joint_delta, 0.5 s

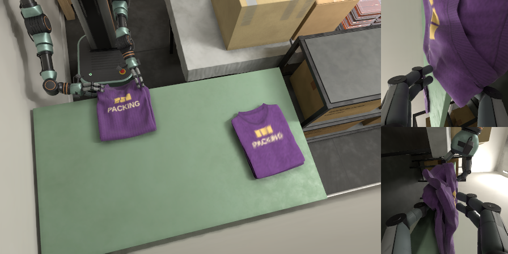R joints 32 -7 47 74 -77 -99, 590 63 20, 10 97 -21, 2 21 98, 45, tips 0 -32 145, 12 30 147, -12 30 147. L joints -9 -7 107 -30 -32 24, 577 262 20, 90 24 -37, -36 -9 -93, 44, tips 0 32 145, 12 -30 146, -12 -30 146. Torso joints 666. Base. Camera 1286 319 1364, -31 12 -94, 15 99 8

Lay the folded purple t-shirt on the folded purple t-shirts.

R502502491503501493486t500508500i500494500m500494500 L494499499496506505490t500494500i500505500m500505500 B500500500
